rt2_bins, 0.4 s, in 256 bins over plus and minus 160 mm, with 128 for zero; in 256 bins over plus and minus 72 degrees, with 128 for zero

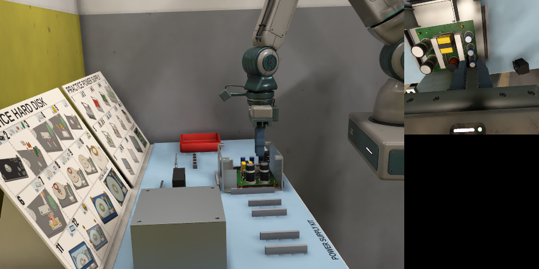R 429 92 80, 1 0 -100, 12 -99 0, 17. Base. Camera 421 1097 369, 15 -96 -24, -99 -14 -3

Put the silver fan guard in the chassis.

0 183 159 155 128 128 73 215 128 128 128
